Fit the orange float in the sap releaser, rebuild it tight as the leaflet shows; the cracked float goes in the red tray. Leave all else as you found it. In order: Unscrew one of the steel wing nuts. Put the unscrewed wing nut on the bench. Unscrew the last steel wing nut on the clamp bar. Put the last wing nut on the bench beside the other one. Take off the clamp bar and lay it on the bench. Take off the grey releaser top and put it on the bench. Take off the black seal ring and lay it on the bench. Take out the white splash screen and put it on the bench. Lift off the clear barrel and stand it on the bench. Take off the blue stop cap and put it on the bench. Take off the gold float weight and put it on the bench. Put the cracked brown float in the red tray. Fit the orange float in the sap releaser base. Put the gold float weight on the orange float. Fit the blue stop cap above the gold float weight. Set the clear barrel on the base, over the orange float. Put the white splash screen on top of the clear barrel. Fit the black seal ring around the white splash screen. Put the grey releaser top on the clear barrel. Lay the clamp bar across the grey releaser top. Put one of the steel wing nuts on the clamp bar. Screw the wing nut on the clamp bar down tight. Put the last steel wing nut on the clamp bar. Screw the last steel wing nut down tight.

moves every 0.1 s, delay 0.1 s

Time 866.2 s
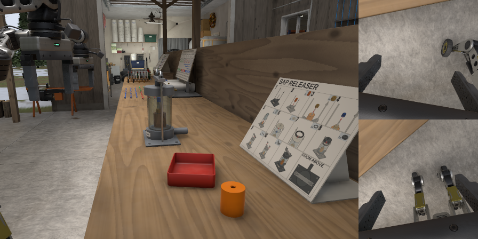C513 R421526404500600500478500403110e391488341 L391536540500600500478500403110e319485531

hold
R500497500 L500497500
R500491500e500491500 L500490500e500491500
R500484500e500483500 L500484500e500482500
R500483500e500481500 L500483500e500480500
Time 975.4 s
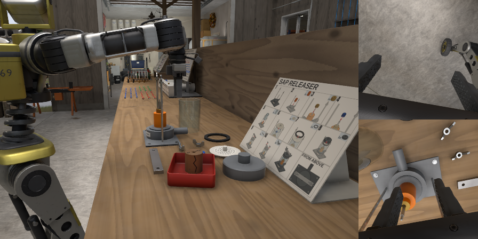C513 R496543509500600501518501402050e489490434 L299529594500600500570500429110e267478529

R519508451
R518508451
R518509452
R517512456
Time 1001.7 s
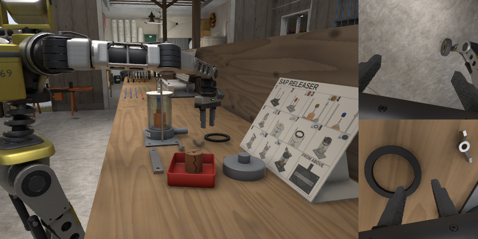C513 R525575515500600500424500435040e487505456 L299529594500600500570500429110e267478529

hold
R502509497
R504520494
R504526493
R503527496
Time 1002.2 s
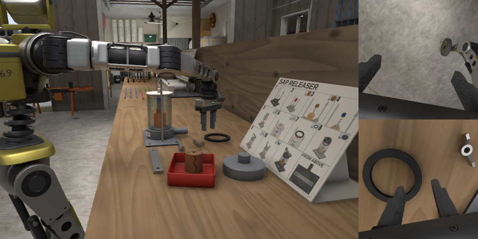C513 R526580513500600500424500435040e486508456 L299529594500600500570500429110e267478529

R501521498
R500513499
R500506499
hold
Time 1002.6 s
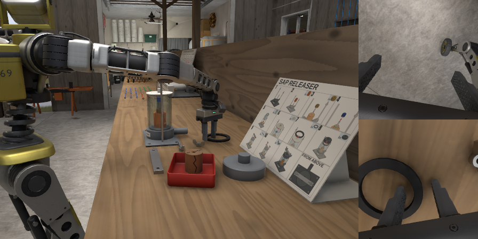C513 R527588512500600500424500435040e486512457 L299529594500600500570500429110e267478529

hold
R501500500500501500460
hold
hold
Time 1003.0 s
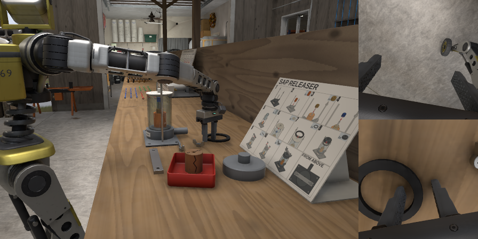C513 R527588512500600500424500436015e485512457 L299529594500600500570500429110e267478529

hold
R499499500
R499491500
R500479500
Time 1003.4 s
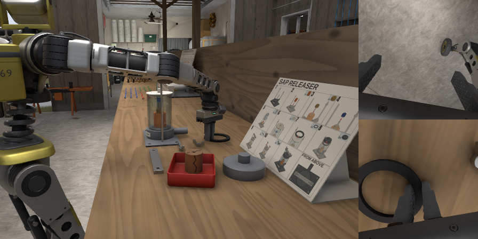C513 R527588513500600500424500435013e486511457 L299529594500600500570500429110e267478529

R499465500
R497456501
R493452502e504473490
R487453503e502473490
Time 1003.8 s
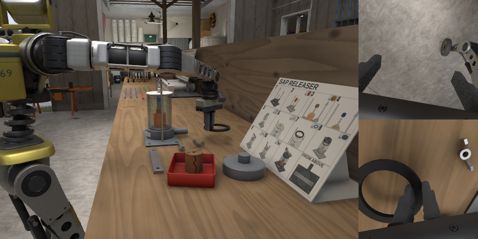C513 R526572513500600500424500436013e488502452 L299529594500600500570500429110e267478529

R481456504e501475490
R475459505
R469462506
R465464508
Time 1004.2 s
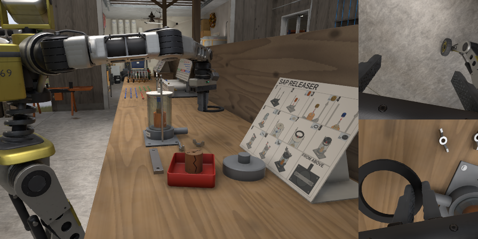C513 R517553515501600500424501436013e488492448 L299529594500600500570500429110e267478529

R462465509
R460467509
R459469507
R457472506
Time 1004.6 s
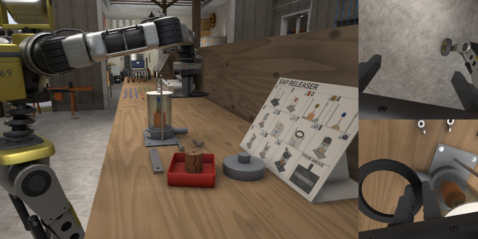C513 R500538518501600500424500436013e487484447 L299529594500600500570500429110e267478529

R455480502
R453487499
R452493495e497489498
R453498493
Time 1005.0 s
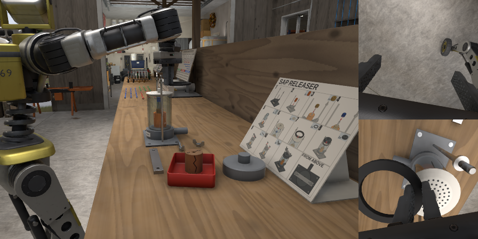C513 R480530518501600500424501436013e486479446 L299529594500600500570500429110e267478529

R463505493
R477511496
R489517498
R497518500
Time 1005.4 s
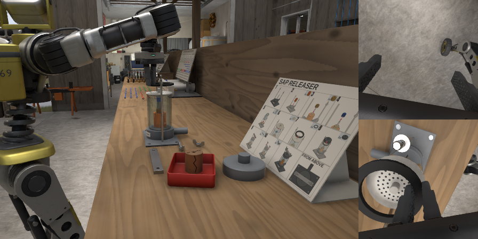C513 R466533516500600500424500436013e486480447 L299529594500600500570500429110e267478529

R500511500
R500504500
hold
hold
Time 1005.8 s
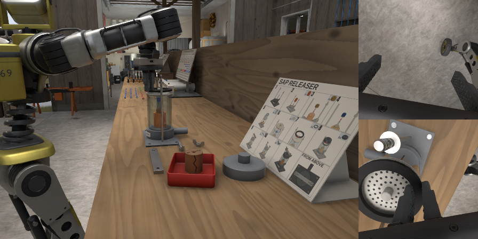C513 R465537516500600500424500436013e486481447 L299529594500600500570500429110e267478529

R502502500
R503504500
R502505500
R500505500
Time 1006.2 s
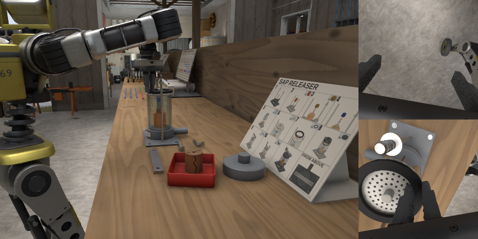C513 R466538516500600500424500435013e486482447 L299529594500600500570500429110e267478529

R500503500
R500502500
hold
hold
R500500500
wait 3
R500500500500500500517
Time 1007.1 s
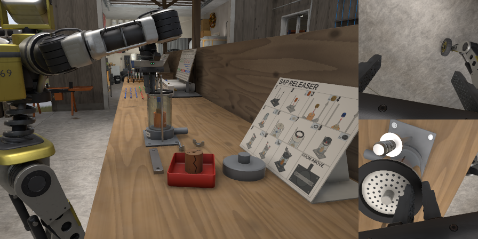C513 R466539516500600500424500436013e486482447 L299529594500600500570500429110e267478529

hold
hold
hold
R500497500
R500488500
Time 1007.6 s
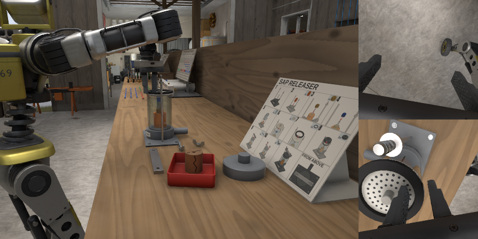C513 R466538516500600500424500436030e486482447 L299529594500600500570500429110e267478529

R503481497
R510481490
R519489480500501500536
R528501470500502500500
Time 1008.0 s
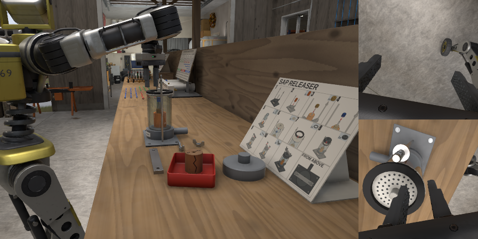C513 R470531511500600500423500436050e486480441 L298529594500600500570500429110e267478529

R535510464500502500500
R537514462500502500500
R538515461500503500500e497512459
R538515461499503500500
